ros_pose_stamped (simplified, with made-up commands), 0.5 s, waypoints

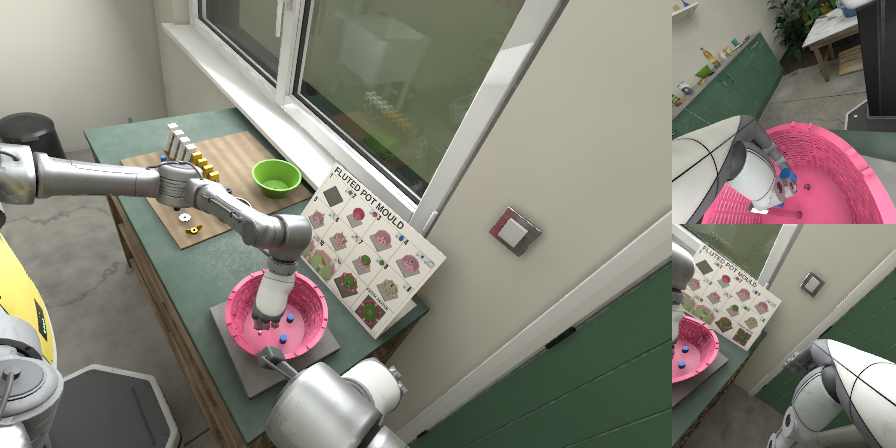R 449 -463 333, 0 0 -100, 100 0 0, 104, tips 9 -10 133, 25 112 135, 6 113 135, -11 113 131. L 491 -181 101, 4 5 -100, 70 71 6, 3, tips 16 -36 134, 17 -62 135, 7 -49 68, -11 -47 60. Base. Camera 237 -513 867, 55 46 -70, 77 -60 22
right_pose: {position: {x: 0.4494, y: -0.4627, z: 0.3328}, orientation: {x: -0.707, y: -0.707, z: 0.001, w: 0.001}}
right_gripper: {position: 0.1037}
right_thumb: {thumb_x: 0.0088, thumb_y: -0.0100, thumb_z: 0.1331}
right_index: {index_x: 0.0249, index_y: 0.1123, index_z: 0.1349}
right_middle: {middle_x: 0.0065, middle_y: 0.1127, middle_z: 0.1353}
right_ring: {ring_x: -0.0114, ring_y: 0.1131, ring_z: 0.1313}
left_pose: {position: {x: 0.4911, y: -0.1810, z: 0.1014}, orientation: {x: 0.380, y: 0.925, z: 0.029, w: 0.007}}
left_gripper: {position: 0.0029}
left_thumb: {thumb_x: 0.0162, thumb_y: -0.0364, thumb_z: 0.1338}
left_index: {index_x: 0.0171, index_y: -0.0623, index_z: 0.1352}
left_middle: {middle_x: 0.0069, middle_y: -0.0487, middle_z: 0.0675}
left_ring: {ring_x: -0.0108, ring_y: -0.0469, ring_z: 0.0604}
base: {forward: 0.0000, left: 0.0000, turn_left: 0.000}

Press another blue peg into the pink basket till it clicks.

right_pose: {position: {x: 0.4496, y: -0.4623, z: 0.3329}, orientation: {x: -0.707, y: -0.707, z: 0.001, w: 0.000}}
right_middle: {middle_x: 0.0065, middle_y: 0.1127, middle_z: 0.1354}
left_pose: {position: {x: 0.4911, y: -0.1810, z: 0.0634}, orientation: {x: 0.379, y: 0.925, z: 0.027, w: 0.010}}
left_gripper: {position: 0.0000}
left_thumb: {thumb_x: 0.0203, thumb_y: -0.0725, thumb_z: 0.1167}
left_index: {index_x: 0.0246, index_y: -0.0278, index_z: 0.1164}
left_middle: {middle_x: 0.0068, middle_y: -0.0489, middle_z: 0.0683}
base: {forward: 0.0003, left: -0.0001, turn_left: 0.000}
